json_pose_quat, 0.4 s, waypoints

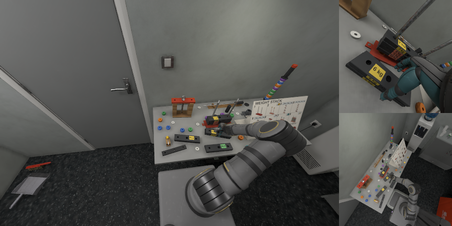R 437 -287 46, 0 0 -100, 91 -41 0, 71, tips 13 -3 105, 18 81 106, 4 81 105. Base. Camera 17 149 791, 66 -8 -75, -12 -99 0
{"arm": {"position": [0.437, -0.287, 0.046], "rotation": [0.000, -0.839, -0.544, -0.002], "gripper": 0.071, "thumb": [0.013, -0.003, 0.105], "index": [0.018, 0.081, 0.106], "middle": [0.004, 0.081, 0.105]}, "base": [0.000, 0.000, 0.000]}

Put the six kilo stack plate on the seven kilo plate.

{"arm": {"position": [0.437, -0.287, 0.026], "rotation": [0.001, -0.837, -0.547, 0.000], "gripper": 0.058, "thumb": [0.013, 0.004, 0.105], "index": [0.018, 0.076, 0.106], "middle": [0.004, 0.072, 0.105]}}
